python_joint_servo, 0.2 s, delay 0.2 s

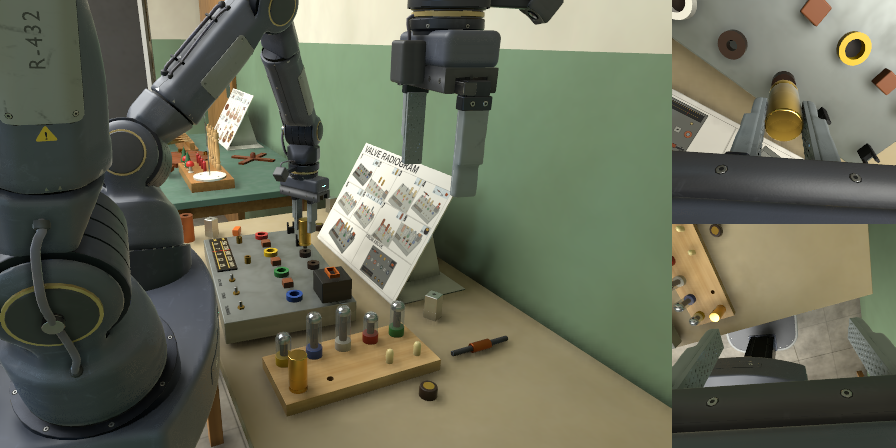R joints -8 9 11 93 -21 85 22, 402 -191 424, 0 0 -100, 0 -100 0, 110. L joints -3 42 -54 104 30 37 159, 378 444 126, 0 0 -100, -65 76 0, 29. Torso joints 587. Base. Camera 205 -620 538, 21 91 -35, 97 -22 1
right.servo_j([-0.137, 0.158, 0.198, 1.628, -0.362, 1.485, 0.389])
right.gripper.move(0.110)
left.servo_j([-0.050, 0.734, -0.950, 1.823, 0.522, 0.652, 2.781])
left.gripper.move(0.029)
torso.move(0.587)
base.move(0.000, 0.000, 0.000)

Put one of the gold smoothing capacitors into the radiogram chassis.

left.servo_j([-0.040, 0.741, -0.939, 1.826, 0.530, 0.640, 2.774])
left.gripper.move(0.022)
